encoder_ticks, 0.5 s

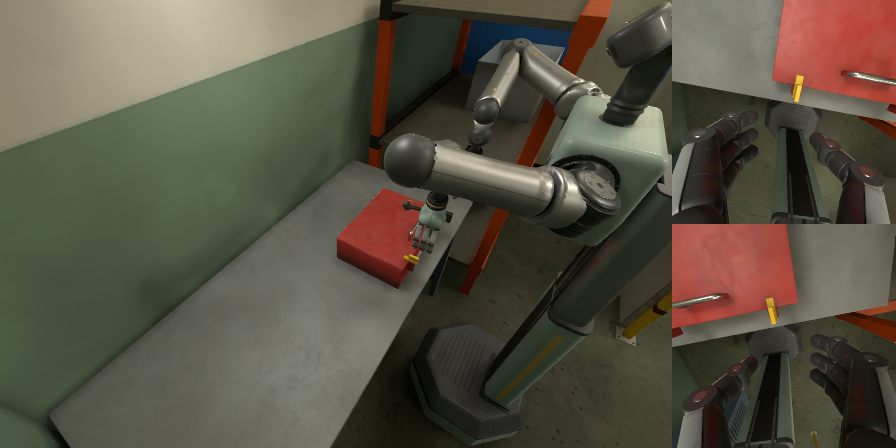R joints 110 38 -119 139 -68 -3 -77, 351 -168 275, 1 0 -100, -12 -99 0, 60, tips 0 -39 145, 23 38 146, 0 38 146, -23 38 146. L joints 110 35 -119 137 -66 -1 -76, 354 154 275, 0 0 -100, 11 -99 0, 59, tips 0 39 145, 23 -37 147, 0 -38 147, -23 -38 146. Torso joints 897. Base. Camera 187 904 1016, 42 -60 -69, -82 -57 -1
3295,2480,693,3627,1279,2017,1173,60,0,-39,145,23,38,146,0,38,146,-23,38,146,3300,2442,690,3608,1293,2032,1189,59,0,39,145,23,-37,147,0,-38,147,-23,-38,146,897,0,0,2048

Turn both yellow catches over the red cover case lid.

3300,2483,696,3630,1275,2024,1175,60,0,-39,145,23,38,146,0,38,146,-23,38,146,3305,2445,693,3611,1290,2038,1190,60,0,39,145,23,-37,147,0,-38,147,-23,-38,147,897,0,0,2048
